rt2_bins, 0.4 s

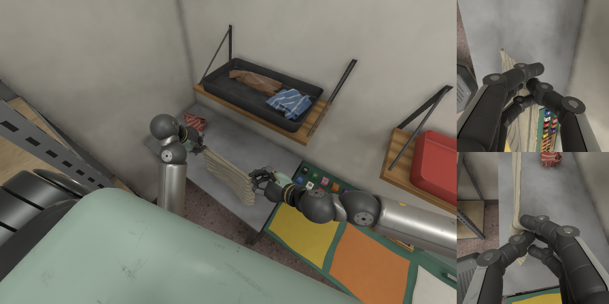R 406 40 290, 39 68 -62, 92 -32 23, 0, tips 0 -6 145, 23 -6 144, 0 10 149, -23 -1 144. L 465 303 288, 49 -6 -87, 83 -27 49, 0, tips 0 1 143, 23 4 144, 0 -13 151, -23 2 144. Base. Head 23 54. Camera 121 28 829, 53 23 -81, 39 -92 0

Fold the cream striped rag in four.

0 109 162 127 140 141 129 255 128 128 128 128 128 128 128 128 128 128 128 128 108 164 127 141 131 132 255 128 128 128 128 128 128 128 128 128 128 128 128 128 128 128 128 128
